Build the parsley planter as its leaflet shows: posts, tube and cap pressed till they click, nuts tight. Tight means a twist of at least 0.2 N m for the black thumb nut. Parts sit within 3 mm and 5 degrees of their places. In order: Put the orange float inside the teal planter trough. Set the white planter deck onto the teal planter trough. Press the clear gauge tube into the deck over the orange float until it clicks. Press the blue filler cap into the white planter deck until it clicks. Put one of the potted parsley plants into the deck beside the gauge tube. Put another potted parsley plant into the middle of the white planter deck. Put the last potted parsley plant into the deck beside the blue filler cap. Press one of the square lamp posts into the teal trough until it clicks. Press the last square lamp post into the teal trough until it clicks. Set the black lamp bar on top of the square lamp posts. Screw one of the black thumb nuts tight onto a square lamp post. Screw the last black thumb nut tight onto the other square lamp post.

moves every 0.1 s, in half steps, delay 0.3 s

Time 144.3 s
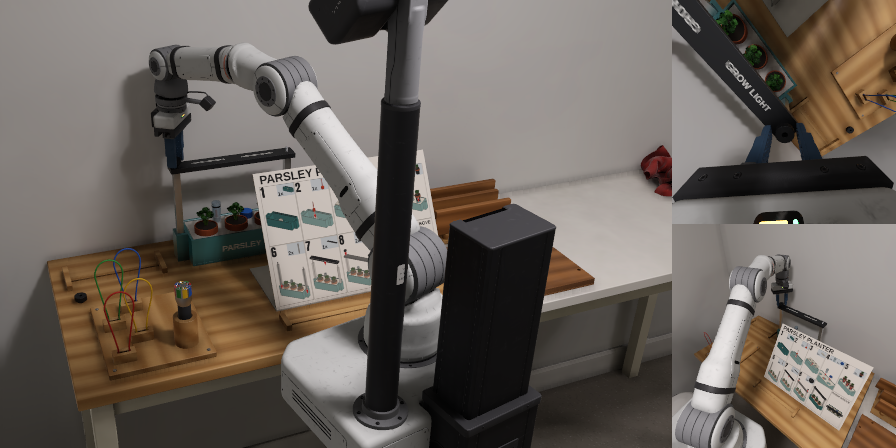C528 R413689674500600500481500402035e479618608

R500500500500386500500
R500500500500386500500
R502498501501386498500
R500498500501386498500
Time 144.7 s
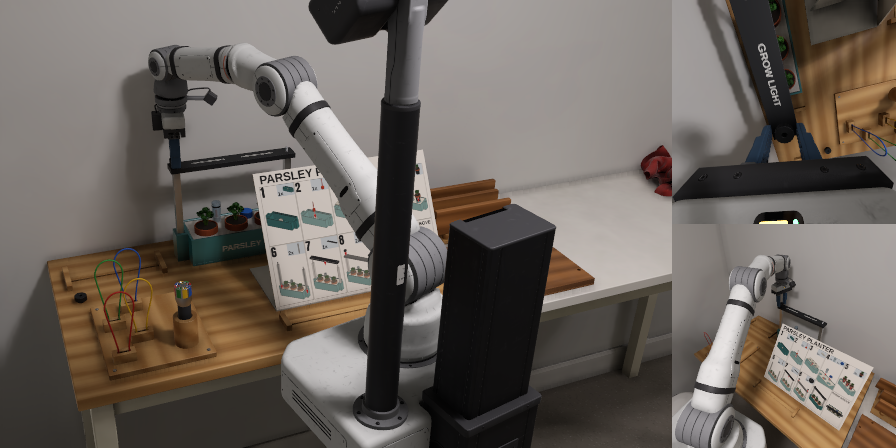C528 R413689674500600500533500406035e478618608

R500500497500386500500
R501500498500386500500
R500498500501386498500
R500498500501386498500
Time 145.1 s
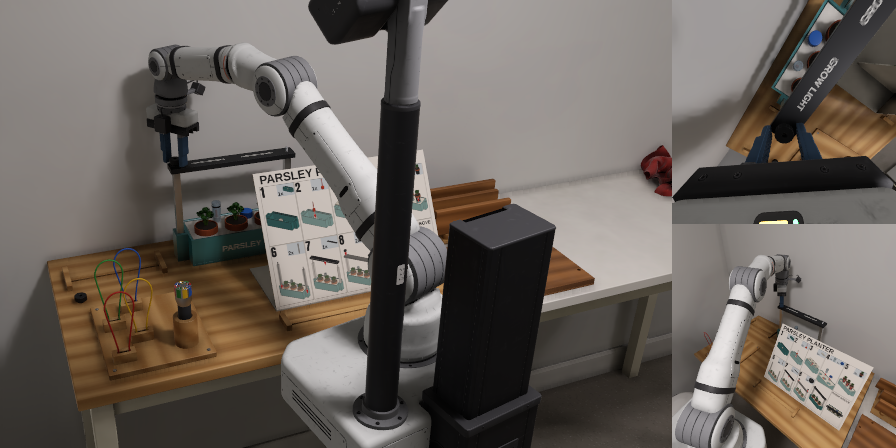C528 R413689674500600500592500460035e479618608

R500500500501386498500
R501500498501386498500
R501500498501386498500
R500500500500386500500
